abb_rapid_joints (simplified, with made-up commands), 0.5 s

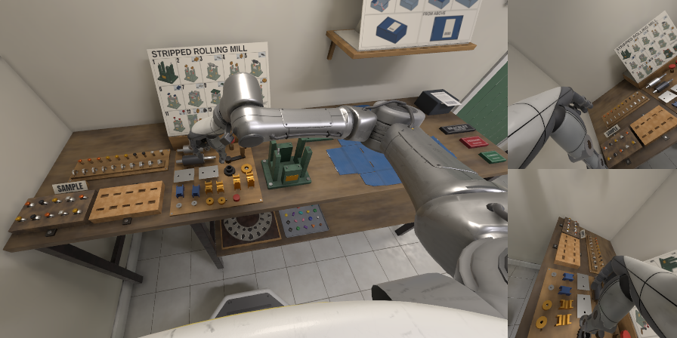R joints 65 37 -63 124 57 -68 34, 532 58 171, -1 0 -100, 45 89 0, 34, tips 13 14 134, 16 82 135, 7 47 80, -11 44 71. L joints -2 90 48 123 95 -97 32, 435 517 445, 0 0 -100, -100 0 0, 104, tips 9 10 133, 25 -112 135, 6 -113 135, -11 -113 131. Torso joints 719. Base. Head -9 51. Camera 129 -9 603, 61 -10 -78, -16 -99 0
T_ROB_R: MoveAbsJ [65.4,37.3,-63.5,123.7,57.3,-68.2,34.4], v10, fine, tool0;
T_ROB_R: g_MoveTo 34.0;
T_ROB_R: Set_thumb [12.6,14.3,134.2];
T_ROB_R: Set_index [16.2,82.3,135.5];
T_ROB_R: Set_middle [6.9,46.6,80.0];
T_ROB_R: Set_ring [-10.6,43.7,71.1];
T_ROB_L: MoveAbsJ [-2.4,89.5,47.9,122.5,94.7,-97.1,32.0], v10, fine, tool0;
T_ROB_L: g_MoveTo 103.7;
T_ROB_L: Set_thumb [8.8,9.9,133.1];
T_ROB_L: Set_index [24.9,-112.5,134.8];
T_ROB_L: Set_middle [6.5,-112.5,135.3];
T_ROB_L: Set_ring [-11.4,-113.3,131.3];
Set_torso [718.9];
Set_base [0.0,0.0,0.0];
Set_head [-9.0,51.4];

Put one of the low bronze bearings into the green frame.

T_ROB_R: MoveAbsJ [59.1,32.7,-67.2,124.9,37.7,-79.2,57.0], v100, fine, tool0;
T_ROB_R: g_MoveTo 11.0;
T_ROB_R: Set_thumb [13.7,27.6,132.8];
T_ROB_R: Set_index [17.4,68.6,133.5];
T_ROB_R: Set_middle [6.9,46.6,78.9];
T_ROB_R: Set_ring [-10.6,43.7,70.0];
Set_base [-0.2,-0.1,0.0];
